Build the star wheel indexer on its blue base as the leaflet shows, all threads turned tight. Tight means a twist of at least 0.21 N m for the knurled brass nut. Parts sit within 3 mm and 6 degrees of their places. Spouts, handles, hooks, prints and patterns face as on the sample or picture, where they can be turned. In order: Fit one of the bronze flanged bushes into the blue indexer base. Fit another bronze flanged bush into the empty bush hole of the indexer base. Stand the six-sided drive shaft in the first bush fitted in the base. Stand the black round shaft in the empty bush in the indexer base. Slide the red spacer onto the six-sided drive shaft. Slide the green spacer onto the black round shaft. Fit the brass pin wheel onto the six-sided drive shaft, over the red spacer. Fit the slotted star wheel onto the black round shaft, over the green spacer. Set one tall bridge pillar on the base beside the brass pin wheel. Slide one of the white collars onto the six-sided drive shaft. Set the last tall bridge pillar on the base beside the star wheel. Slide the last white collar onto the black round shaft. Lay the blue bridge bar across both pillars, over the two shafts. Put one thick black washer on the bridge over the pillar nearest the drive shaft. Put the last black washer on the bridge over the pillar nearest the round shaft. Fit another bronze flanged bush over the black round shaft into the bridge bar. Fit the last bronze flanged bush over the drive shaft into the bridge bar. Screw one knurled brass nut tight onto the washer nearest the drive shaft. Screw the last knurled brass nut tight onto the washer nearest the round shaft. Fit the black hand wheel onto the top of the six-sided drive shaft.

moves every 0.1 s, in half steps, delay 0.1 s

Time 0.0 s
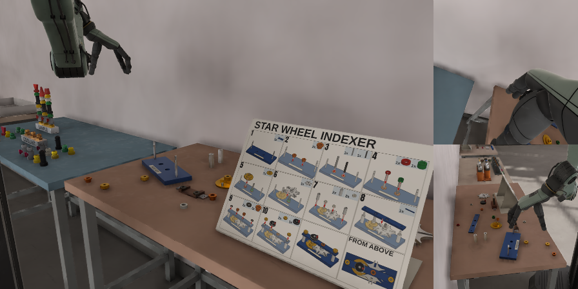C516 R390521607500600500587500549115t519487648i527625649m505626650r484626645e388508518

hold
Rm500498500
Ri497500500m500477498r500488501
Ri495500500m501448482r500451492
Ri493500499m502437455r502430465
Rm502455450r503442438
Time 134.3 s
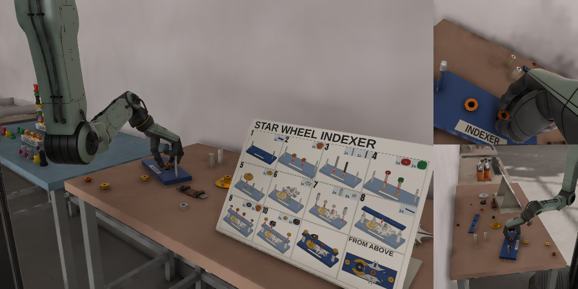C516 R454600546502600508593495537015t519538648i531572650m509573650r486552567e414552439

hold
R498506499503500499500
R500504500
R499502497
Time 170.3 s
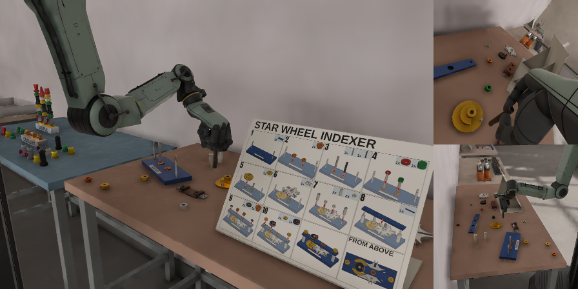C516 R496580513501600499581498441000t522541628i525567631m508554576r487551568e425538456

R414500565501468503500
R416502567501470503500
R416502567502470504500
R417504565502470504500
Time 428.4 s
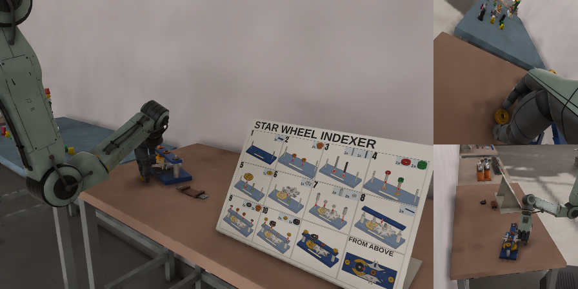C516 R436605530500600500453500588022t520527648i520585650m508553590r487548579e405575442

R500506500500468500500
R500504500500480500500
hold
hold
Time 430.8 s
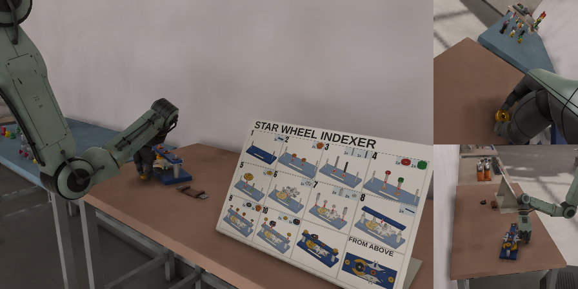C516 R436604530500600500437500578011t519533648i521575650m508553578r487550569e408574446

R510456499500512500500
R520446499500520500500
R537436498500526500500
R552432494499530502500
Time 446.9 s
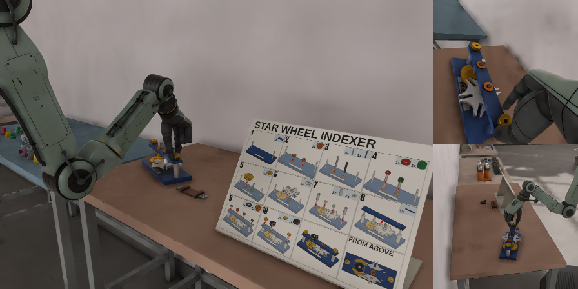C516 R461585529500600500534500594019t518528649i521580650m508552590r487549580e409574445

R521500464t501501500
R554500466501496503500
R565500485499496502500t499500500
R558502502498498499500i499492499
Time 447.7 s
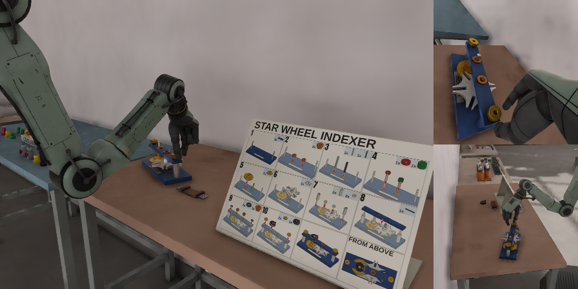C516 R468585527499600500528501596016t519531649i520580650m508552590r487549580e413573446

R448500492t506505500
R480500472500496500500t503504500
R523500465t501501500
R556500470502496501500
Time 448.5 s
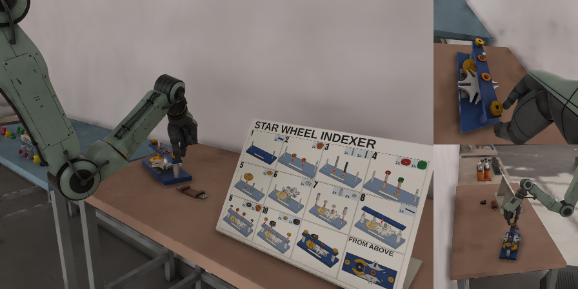C516 R470585524500600500523500597016t519532649i520581650m508552590r487549580e414573445

R444498528
R432498508501496498500t501500500i500501500
R448500488t507506499
R481500471500496500500
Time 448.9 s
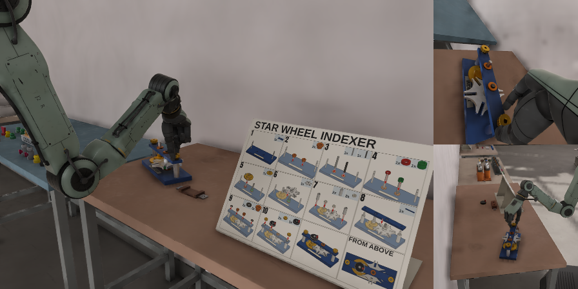C516 R460585528500600500520500598017t518530649i520581650m508552590r487549580e409574444

R525500466t501501500
R558500474499496502500
R565500495499496502500t499499500
R556502513500498500500t499500500i499492499
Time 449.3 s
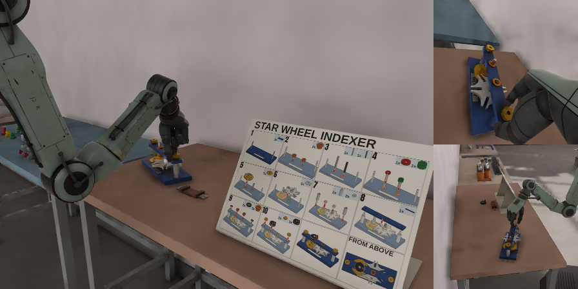C516 R464584523500600500517500599019t520532649i521588651m508552590r487549580e411574443

R516500527500496500500i500495499
R474498533i500499500
R441500524501496498500
R432500505501496498500
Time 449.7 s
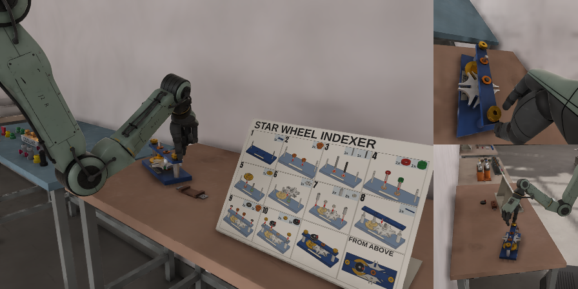C516 R468585528499600500514500599016t519531649i520580650m508552590r487549580e415572447

R451500484500496500500t507506500
R485500468
R528500468501498503500t501501500
R559500476501496503500
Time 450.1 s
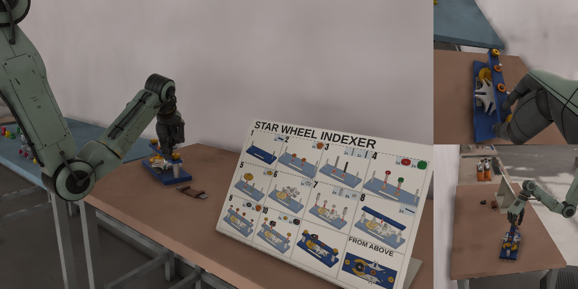C516 R459585525500600500512500599015t520532649i520581650m508552590r487549580e410574443

R565500500500496500500
R557502516498498499500i499492499
R516500527500496500500i500495499
R472498532i500499500
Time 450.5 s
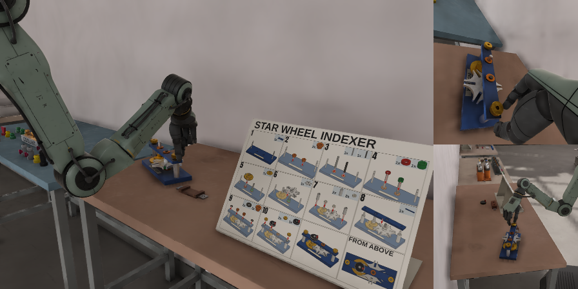C516 R470585525499600500509500600016t520532649i520581650m508552590r487549580e417572447

R439498520499496497500
R431500500
R448500480500496500500
R485500468t504505499
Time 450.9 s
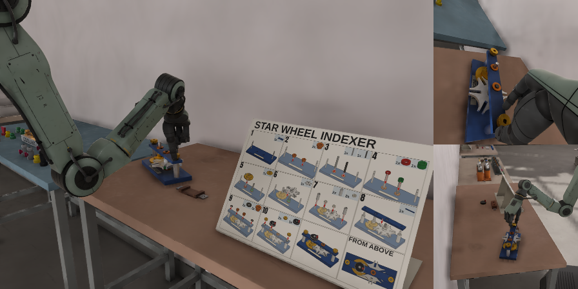C516 R459585528501600500505500600017t519530649i520581650m508552590r487549580e411574445

R530500472501496503500t501501500
R560500482501496503500
R557500501499496502500t499499500
R539502514498498499500t499500500
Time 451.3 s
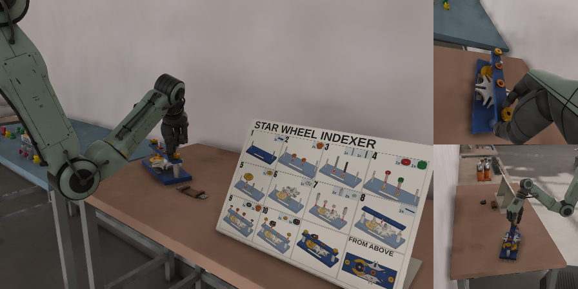C516 R464584524500600501502499600019t520532649i521587651m508552590r487549580e414573445

R500502514i500494499
R471500512i500498500
R472498506i500500499
R489500502i500501500
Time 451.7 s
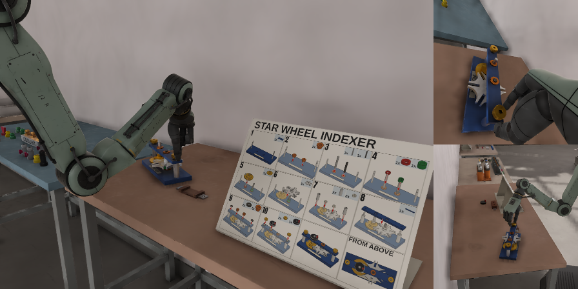C516 R466585526500600500501500600015t519532649i520580650m508552590r487549580e416572447

hold
hold
R500492500500496500500
R498484499500492500500
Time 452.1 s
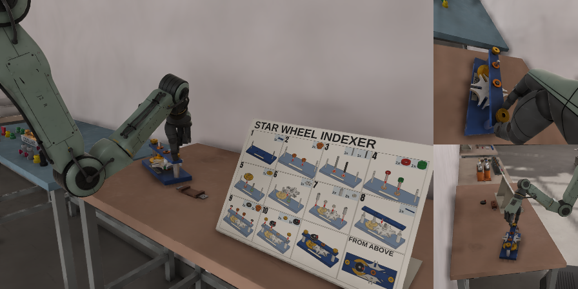C516 R465585526500600500501500600016t519532649i520581650m508552590r487549580e415572446

R500478500500490500500
R502476501500488500500
R502480501500490500500
R500488500499492502500
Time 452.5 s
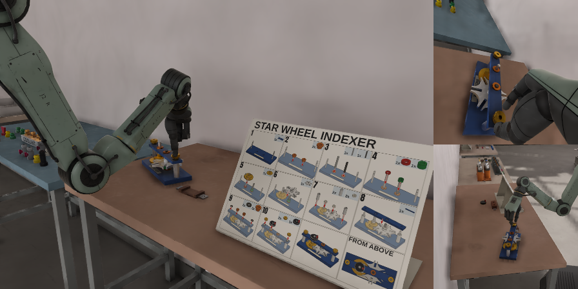C516 R465580526501600500493500600016t519532649i520581650m508552590r487549580e419571449

hold
R500498500
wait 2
Rt500499500i500502500
Rt500490502i500512502m499501510
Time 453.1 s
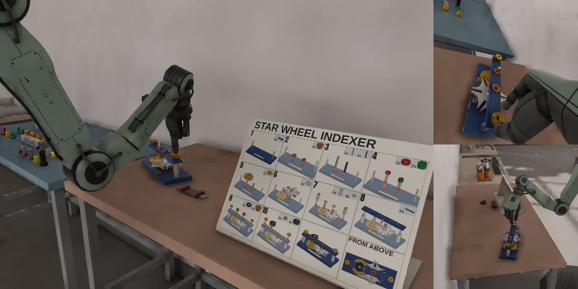C516 R464579526500600500491500600016t519532649i520581650m508552590r487549580e420570450

Rt500474502i503526502m497517540
Rt500467500i507536499m496550555
Rt500468497i508529497m500565543
Rt500479497i507515498m503553518
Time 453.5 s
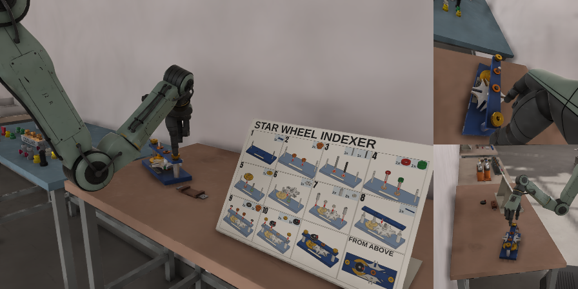C516 R464579526500600500491500600062t519508651i523608652m505570632r487549580e420570450

Ri504507499m503525502
Rm502511499
hold
R500502500t500504501i500497500m500496500
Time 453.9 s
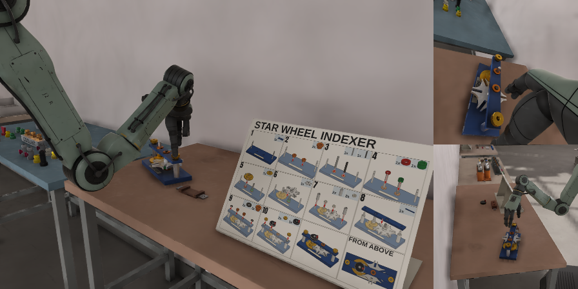C516 R464579526500600500491500600115t519488648i530624650m508623650r487549580e420570450

R498506499t500508501i500494500m500490500
R499508497t500511501i500492499m500488500
R501510498t500511500i500493498m500489500
R500510500t500510500i500493499m500489500
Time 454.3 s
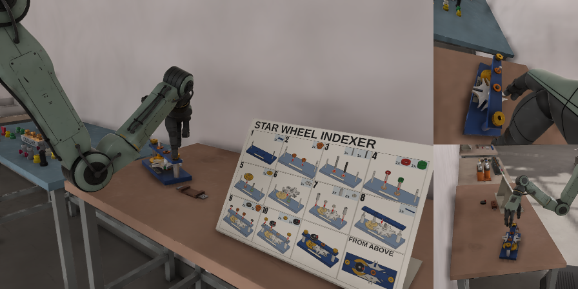C516 R464580526500600499491501600097t520497649i530614650m508614649r487549580e419571449

R500510500t500510500i501492500m500489500
R500510500t500511500i501490500m500489500
R499510497t500511500i500489500m500489500
R499510497t500511500i500489500m500489500
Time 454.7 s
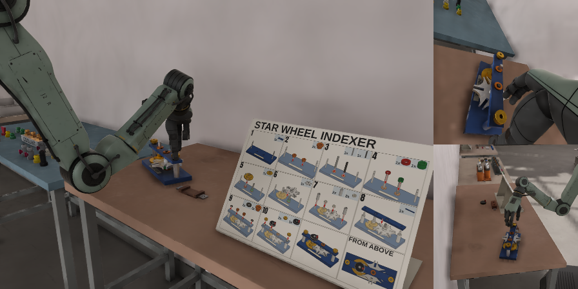C516 R464582526500600500490500600075t519509649i531605650m508601649r487549580e418571449

R500510500t500510500i500489500m500489500
Rt500509500i500489500m500490500
R500502500t500509500i500490500m500496500
Rt500502500i500496500m500496500
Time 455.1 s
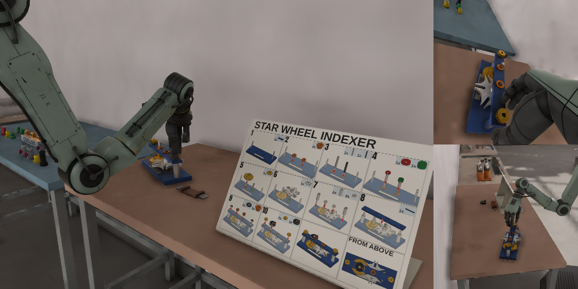C516 R464584526500600499491501600048t519522649i531590650m508587650r487549580e417572448

Rt500502500i500497500m500498500
Rt500499500i500501500m500500501
Rt500507499i499497500m500498499r500500498
R500502500t500502500i500498500m500497500r500499500
R500504500t500504500i500496500m500495500
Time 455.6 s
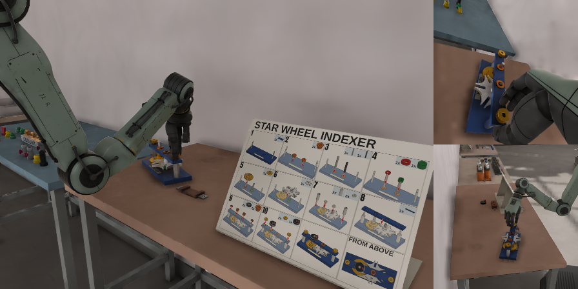C516 R464584526500600500491500600039t519527648i531585650m508584650r487549580e417572448

R500504500t500503500i500496500r500500501
Rt500504500i500496500m500495500
Rt500504500i500496500m500495500
R500500500t500503500i500496500m500495500
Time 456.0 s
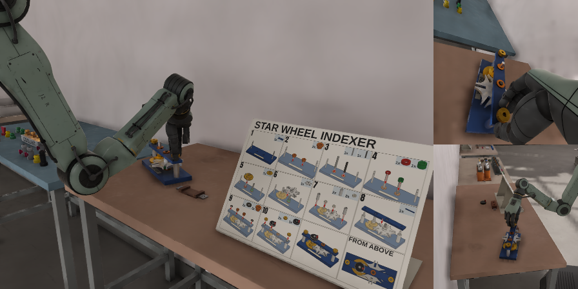C516 R464585526500600500491500600029t520531648i530580650m508579650r487548580e417572448

Rt500503500i500496500m500499500
Rt500504500i500496500
Ri500501500
Rt500506498i499497499m500495498r500500499
Rt502517495i499491497m499489496r500500497
Rt503525491i498486495m499486494r500500496
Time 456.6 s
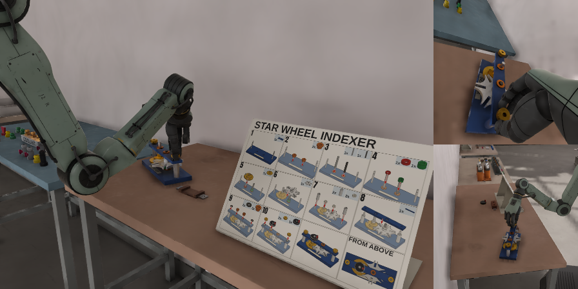C516 R464585526500600500491500600021t520536648i531577650m508576650r487548580e417572448

Rt502519494i499490497m499489496r500500496
Rt502522493i498489497m500489496r500500497
Rt503525491i498488496m500487494r500500497
Rt503523492m500488495r500500497
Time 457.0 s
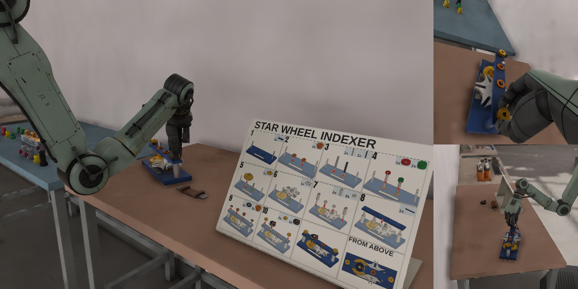C516 R464585526500600500490500600018t519537648i531575649m507574650r487548575e417572448

R500500500500510500500t502518494i498491497m500490496r500501497
R500498500500526500500t502520494i498490497r500501497
R500498500500536500500t503523492i498488496m499488495r500501497
R500500500501538498500t505526491i498487496m499486494r500501497
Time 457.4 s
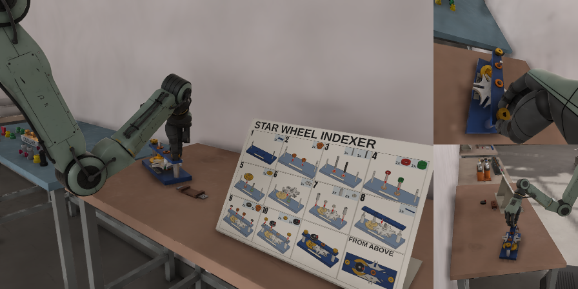C516 R464585526499600499499501600018t518537648i531575649m508574650r487549571e415572447

R500500500501530498500t506528490
Rt507528490i497487496r500501498
R502498501500504500500r500502499
hold
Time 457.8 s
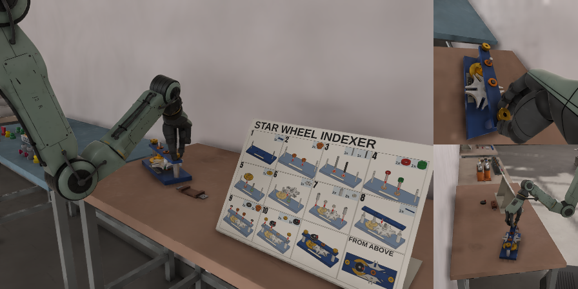C516 R464585526500600500520500598017t516537648i531574649m507574650r487551568e411574444

hold
R502500501500512500500t509528490i498487495
R502500501500524500500
R501498498500528500500
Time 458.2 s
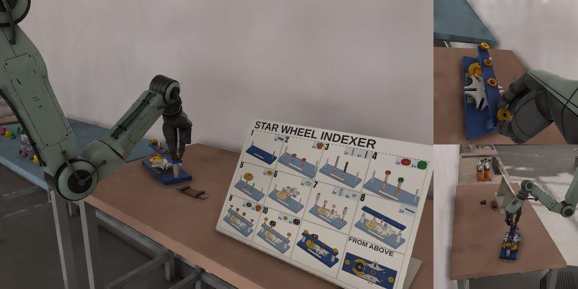C516 R464585526500600500526500597017t516537648i531573649m508574649r487552567e410574444

R500500500500526500500
R503500499500516500500
Rt510528490
hold
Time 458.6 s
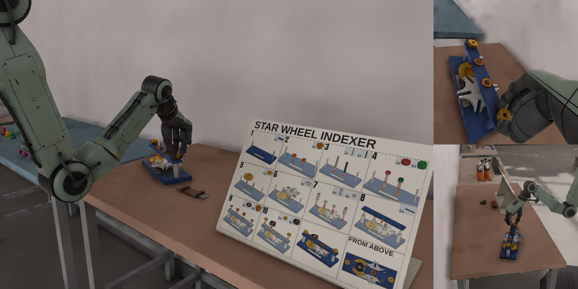C516 R464585526499600500539500592017t517537648i532573649m508574650r487552567e408575443

hold
R500498500498514499500
R500500500498524499500
R500500500500528500500
